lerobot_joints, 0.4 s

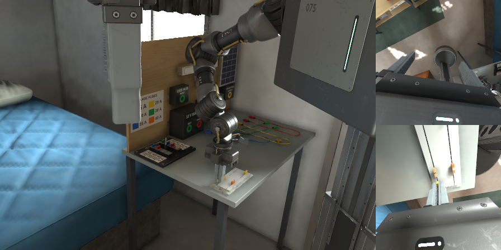R joints 44 59 -115 121 -34 -49 95, 191 -345 836, 0 0 -100, -59 81 0, 4. L joints 137 23 -133 84 -74 44 141, 564 290 1370, 0 0 -100, 0 -100 0, 110. Torso joints 928. Base. Camera 581 582 1453, -25 -89 -38, -97 25 5
{"right_j1.pos": 43.7, "right_j2.pos": 58.6, "right_j3.pos": -114.9, "right_j4.pos": 120.6, "right_j5.pos": -34.5, "right_j6.pos": -49.2, "right_j7.pos": 94.7, "right_grip.pos": 3, "left_j1.pos": 136.8, "left_j2.pos": 23.0, "left_j3.pos": -133.4, "left_j4.pos": 84.3, "left_j5.pos": -74.2, "left_j6.pos": 43.9, "left_j7.pos": 140.8, "left_grip.pos": 100, "t1.pos": 927.6, "forward.pos": 0.0, "left.pos": 0.0, "turn_left.pos": 0.0}

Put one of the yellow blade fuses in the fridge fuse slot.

{"right_j1.pos": 50.3, "right_j2.pos": 67.6, "right_j3.pos": -112.4, "right_j4.pos": 124.0, "right_j5.pos": -41.3, "right_j6.pos": -42.1, "right_j7.pos": 93.8, "right_grip.pos": 0, "left_j1.pos": 136.8, "left_j2.pos": 22.9, "left_j3.pos": -133.4, "left_j4.pos": 84.3, "left_j5.pos": -74.2, "left_j6.pos": 44.0, "left_j7.pos": 140.8, "left_grip.pos": 100, "t1.pos": 927.6, "forward.pos": 0.0, "left.pos": 0.0, "turn_left.pos": 0.0}
